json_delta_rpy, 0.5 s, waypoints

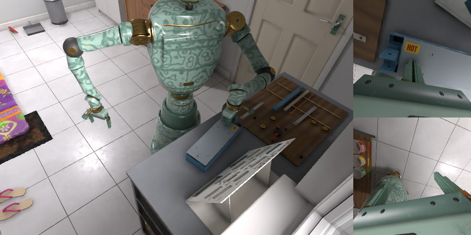R 103 -523 682, 0 0 -100, -56 -83 0, 110. L 426 135 880, 2 -2 -100, 62 -79 3, 3. Base. Camera 1145 -341 1798, -65 18 -73, 24 97 3

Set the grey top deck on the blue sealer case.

{"right": {"position": {"x": 0.0, "y": 0.2, "z": 0.2}}, "left": {"position": {"x": -0.7, "y": -0.7, "z": -11.3}, "rotation": {"roll": -0.3, "pitch": -0.3, "yaw": -0.1}, "grip": 0.00}, "base": {"forward": 0.1, "left": -0.1, "turn_left": 0.0}}
